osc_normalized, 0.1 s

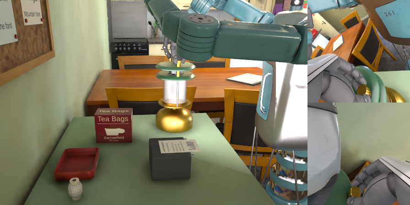R 487 -81 286, 0 0 -100, 97 -24 0, 17, tips 16 31 124, 24 64 125, 6 63 125. L 451 29 286, 0 0 -100, 48 88 0, 18, tips 15 -31 124, 24 -63 125, 6 -64 125. Base. Camera 312 959 441, 23 -92 -32, -97 -24 0

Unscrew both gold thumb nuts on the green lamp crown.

[0.002, 0.001, -0.001, 0.005, 0.003, 0.279, 0.96, 0.000, 0.000, 0.000, 0.000, 0.000, 0.000, 0.000, -0.008, 0.000, 0.000, 0.000, 0.000, 0.002, 0.001, 0.278, 0.94, 0.000, 0.000, 0.000, 0.000, 0.000, 0.000, 0.000, 0.000, 0.000, 0.000, 0.000, 0.000]
